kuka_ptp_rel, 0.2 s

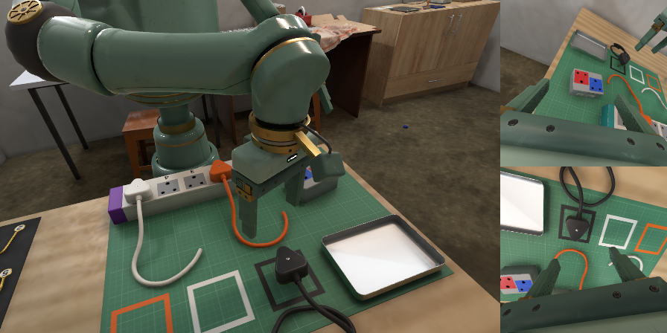R joints 62 38 -57 65 99 -113 73, 545 -350 923, -5 -4 -100, -28 -96 5, 82. L joints 33 26 -61 108 29 -54 55, 468 -16 931, 60 -58 -55, -58 -79 20, 110. Torso joints 397. Camera 681 -611 1218, -44 68 -59, 86 51 -6

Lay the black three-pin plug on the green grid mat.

R: PTP_REL {A1 0.06, A2 1.35, A3 -0.08, A4 2.98, A5 1.70, A6 -1.60, A7 2.42}
L: PTP_REL {A1 -0.02, A2 -0.03, A3 0.00, A4 0.04, A5 -0.03, A6 -0.07, A7 0.03}
L: GRIP(110.0)
